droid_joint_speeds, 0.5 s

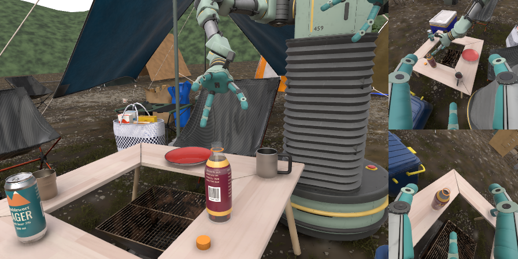R joints 101 33 -145 90 163 28 35, 694 -220 668, 78 27 -57, 32 -95 0, 142, tips 0 -82 147, 71 41 147, -71 41 147. L joints 62 44 -38 141 -127 87 -64, 405 54 898, 36 -75 -55, -69 -61 38, 142, tips 0 82 147, 71 -41 147, -71 -41 147. Torso joints 147. Camera 1338 114 796, -82 -51 -26, -52 85 -6

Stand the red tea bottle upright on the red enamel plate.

[-0.38, 0.28, 0.72, -0.46, -0.34, -1.04, 0.07, 0.00, 0.000, 0.000, 0.000, 0.000, 0.000, 0.000, 0.000, 0.000, 0.000, 0.00, 0.00, 0.00, 0.00, 0.00, 0.00, 0.00, 0.00, 0.000, 0.000, 0.000, 0.000, 0.000, 0.000, 0.000, 0.000, 0.000, 0.000]
